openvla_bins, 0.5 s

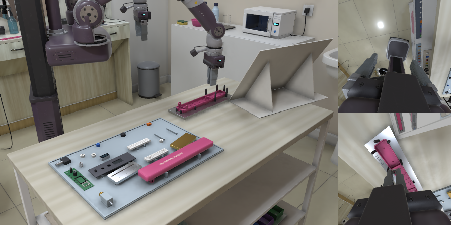R 185 -132 1373, -1 90 43, 36 41 -84, 12. L -135 -377 1560, 0 90 43, 34 41 -85, 94. Base. Camera 572, 0 -90 -43

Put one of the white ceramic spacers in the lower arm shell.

147 126 147 128 71 101 0 128 128 128 128 128 128 255 128 128 128
